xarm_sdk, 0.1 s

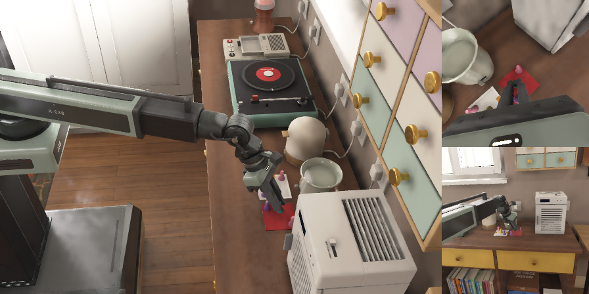R 767 -272 48, 42 -25 -87, -50 -87 0, 11. Camera 559 -1020 996, 5 72 -69, 100 -7 -1
arm.set_servo_cartesian([767.3, -271.8, 48.4, 179.9, -29.2, -29.9])
arm.set_gripper_position(88)

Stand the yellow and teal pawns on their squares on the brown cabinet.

arm.set_servo_cartesian([767.8, -274.0, 44.4, 179.8, -27.4, -29.4])
arm.set_gripper_position(1)
